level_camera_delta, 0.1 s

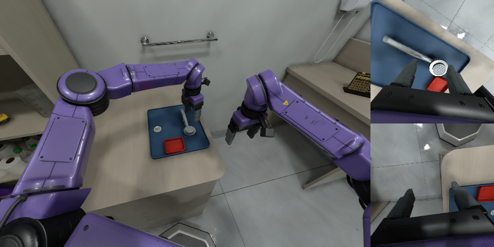R 202 413 310, 1 100 -1, -95 0 -31, 83. L 34 455 477, 3 100 -2, 53 -3 -84, 66. Base. Head 16 48. Camera 567, 0 74 67, 100 0 0

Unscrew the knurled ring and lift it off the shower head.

R437522546501487501500 L484511539498447498497 E499500
